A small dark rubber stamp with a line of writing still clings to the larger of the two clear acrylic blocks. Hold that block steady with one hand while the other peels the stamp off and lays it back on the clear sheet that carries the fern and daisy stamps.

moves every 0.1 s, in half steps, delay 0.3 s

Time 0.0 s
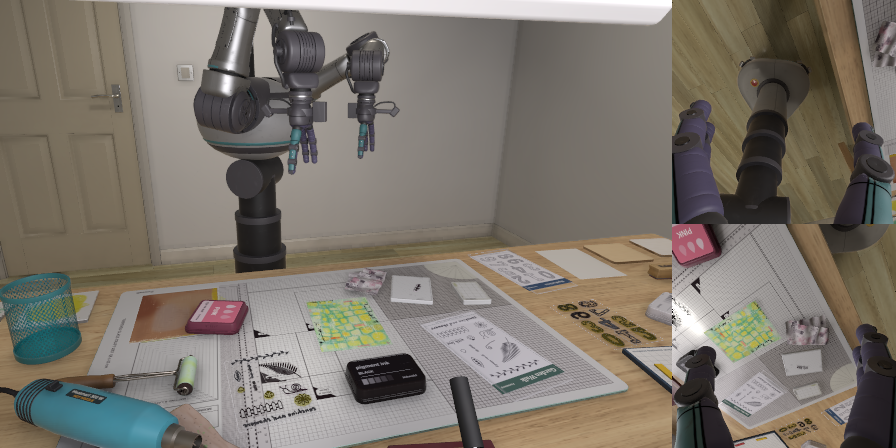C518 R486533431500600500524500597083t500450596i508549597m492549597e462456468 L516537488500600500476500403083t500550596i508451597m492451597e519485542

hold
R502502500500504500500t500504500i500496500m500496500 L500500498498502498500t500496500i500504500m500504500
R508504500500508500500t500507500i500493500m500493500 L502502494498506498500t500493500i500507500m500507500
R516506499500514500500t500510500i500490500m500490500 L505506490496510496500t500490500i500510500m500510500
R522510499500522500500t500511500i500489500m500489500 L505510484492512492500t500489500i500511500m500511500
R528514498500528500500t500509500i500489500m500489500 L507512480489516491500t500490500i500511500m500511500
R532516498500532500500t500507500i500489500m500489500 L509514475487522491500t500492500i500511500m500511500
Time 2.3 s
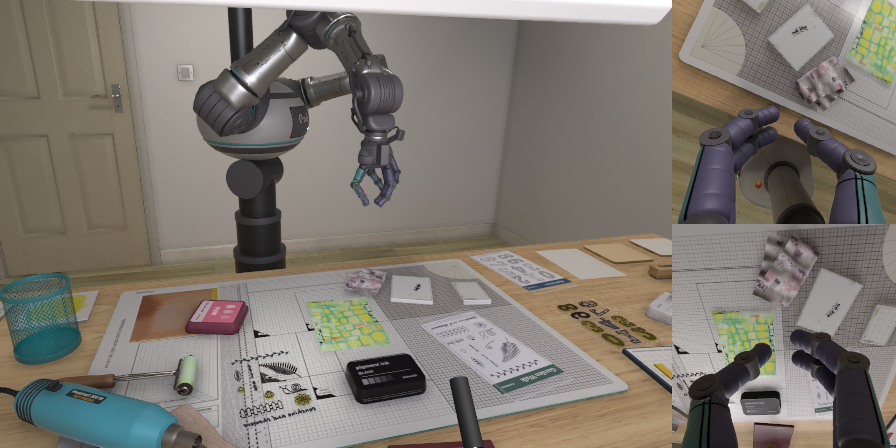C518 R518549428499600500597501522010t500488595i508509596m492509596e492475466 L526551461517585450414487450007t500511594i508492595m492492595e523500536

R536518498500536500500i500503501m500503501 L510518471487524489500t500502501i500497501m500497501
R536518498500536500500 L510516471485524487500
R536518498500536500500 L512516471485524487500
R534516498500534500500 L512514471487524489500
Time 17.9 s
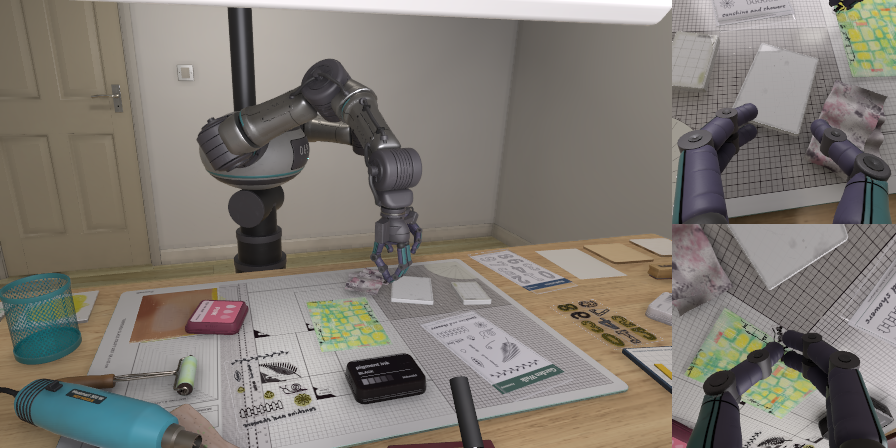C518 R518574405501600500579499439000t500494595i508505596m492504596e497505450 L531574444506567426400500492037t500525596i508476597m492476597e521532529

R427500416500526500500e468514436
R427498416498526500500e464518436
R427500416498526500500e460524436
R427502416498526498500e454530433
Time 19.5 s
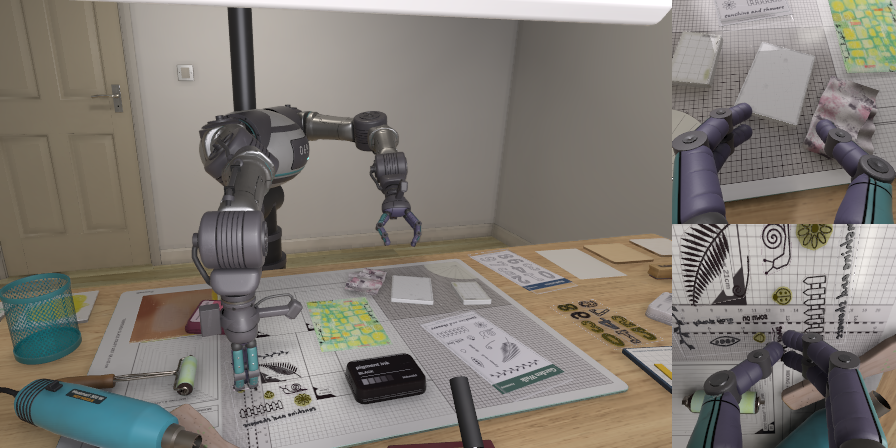C518 R474582356501600498534498406000t500494596i508505596m492504596e465530411 L531572445506567426400500492040t500526596i508475597m492475597e522531531

R506512500
R506512500
R502512498498498500500
R500510500
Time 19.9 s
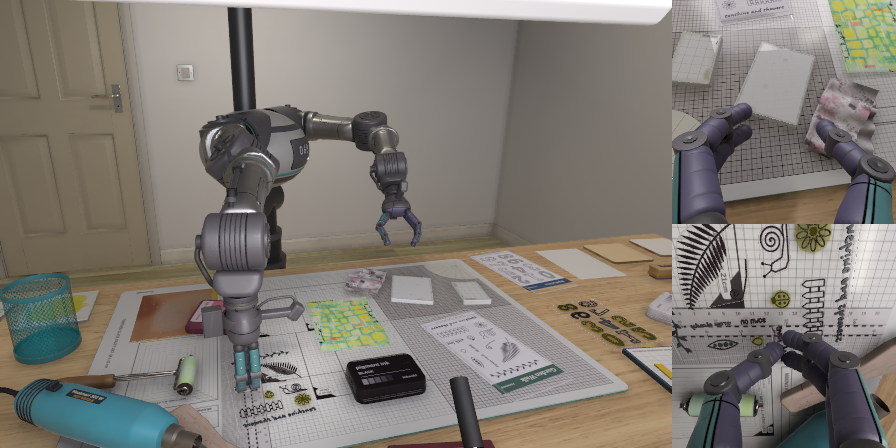C518 R475584355501600497534497406000t500494596i508505596m492504596e466531411 L531572445506567426400500492040t500526596i508475597m492475597e522531531

R500506500500500500500
R500502500
hold
hold
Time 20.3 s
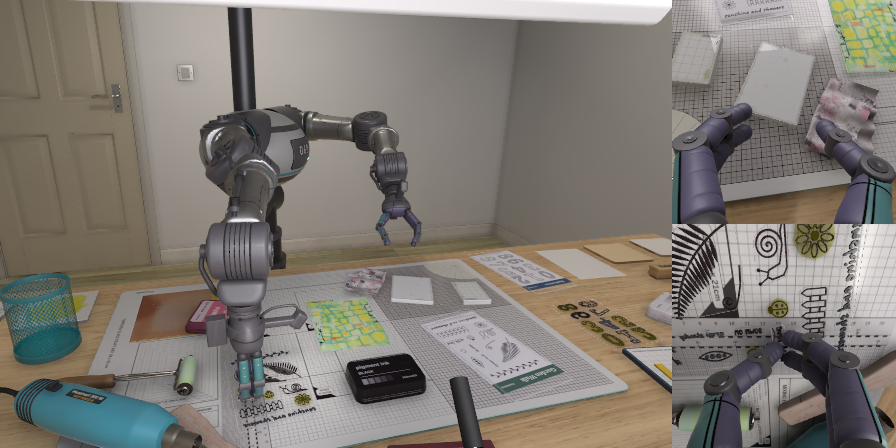C518 R475586355501600496535496406000t500494596i508505596m492504596e465533411 L531572445506567426400500492040t500526596i508475597m492475597e522531531

R500500500i500495498
Rt500504498i500498499m500498499
Rt500499500i500502500m500503500
Rt500496500i500505500m500506500
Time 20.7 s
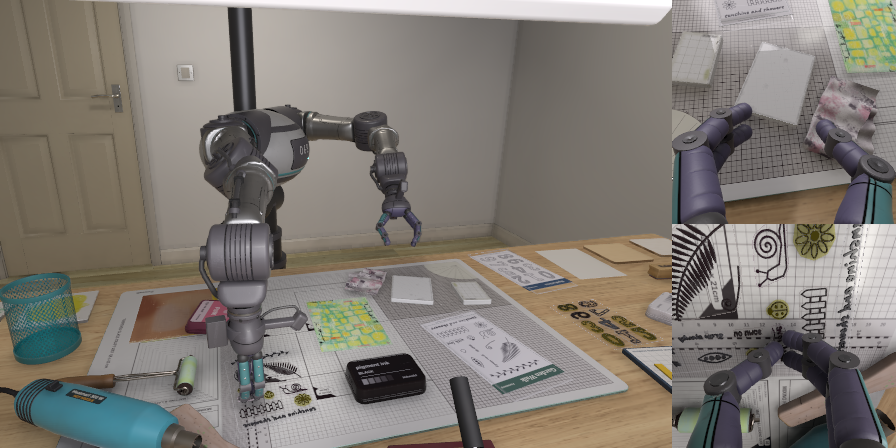C518 R475586355501600496535496406000t500494596i508505596m492504596e465534411 L531572445506567426400500492040t500526596i508475597m492475597e522531531

Rt500495501i500506501m500507501
Rm500505501
Ri500502500
Rt500499500
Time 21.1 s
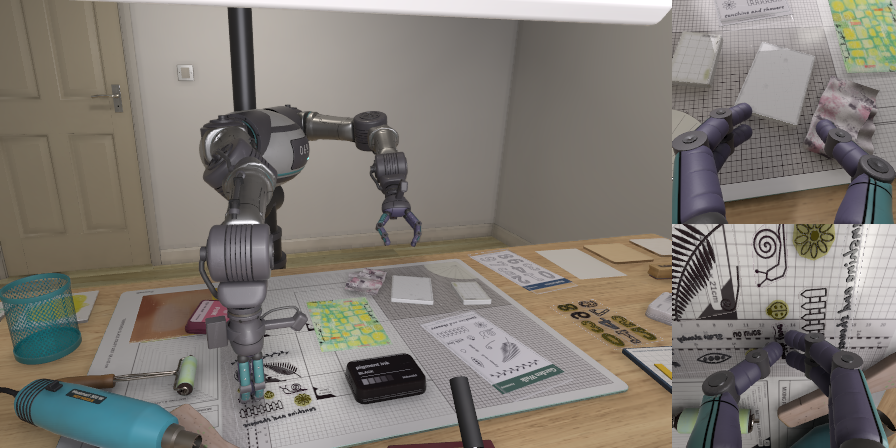C518 R475586355501600496535496406005t500491596i508508596m492508596e464534410 L531572445506567426400500492040t500526596i508475597m492475597e522531531

hold
R500498500
R500494502t500499500i500502500m500501500
R500486502t500495500i500505500m500505500
R498474504t500492500i500509500m500508500
R496462508t500489500i500511500m500511500
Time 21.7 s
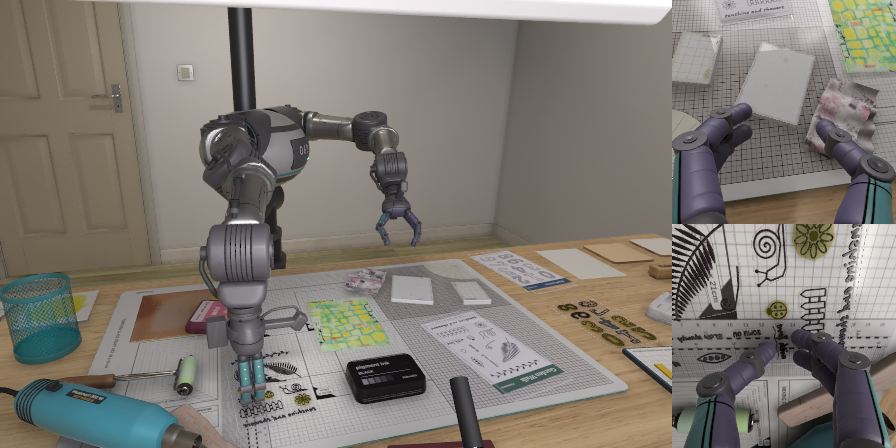C518 R475586355501600496535496406010t500489596i508510596m492510597e465533411 L531572445506567426400500492040t500526596i508475597m492475597e522531531

R497452514
R495452520
R493456524
R493466520
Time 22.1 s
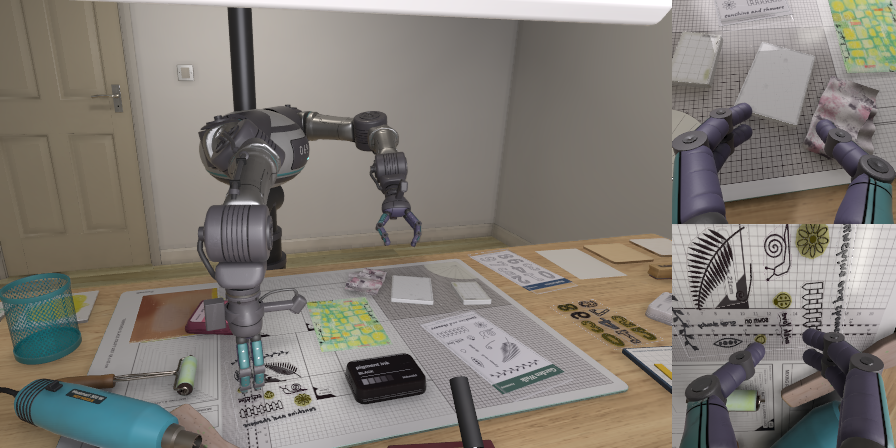C518 R475578357501600496535496406029t500479596i508520597m492520597e469524413 L531572445506567426400500492040t500526596i508475597m492475597e522531531

R495478514
R496490508
R498496502
hold
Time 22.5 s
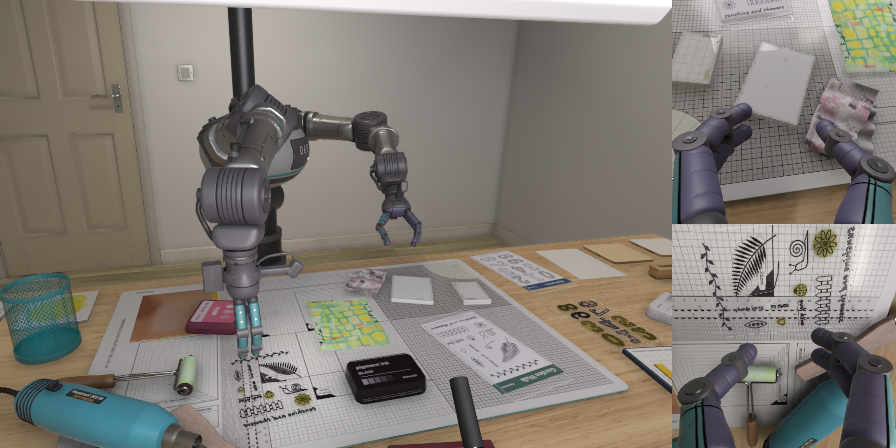C518 R474571361501600496535496406033t500477596i508522596m492522597e472514416 L531572445506567426400500492040t500526596i508475597m492475597e522531531

R500500500
hold
hold
hold
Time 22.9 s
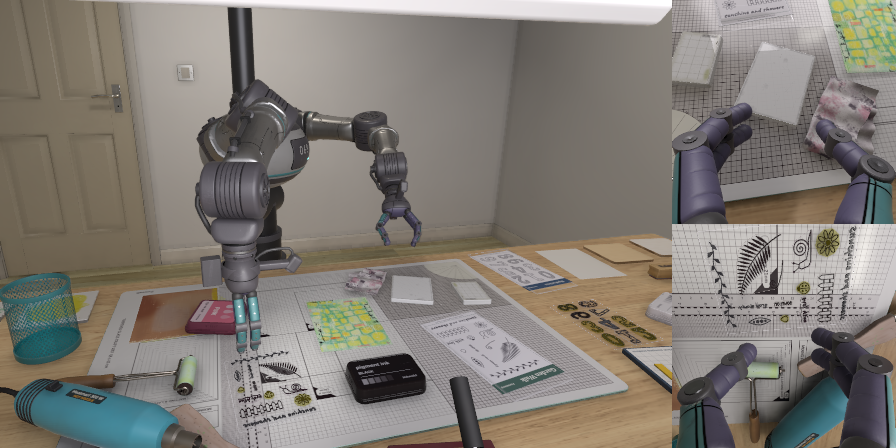C518 R474571361501600496535496406034t500477596i508522596m492522597e472514417 L531573445506567426400500492040t500526596i508475597m492475597e522531531

hold
hold
hold
hold
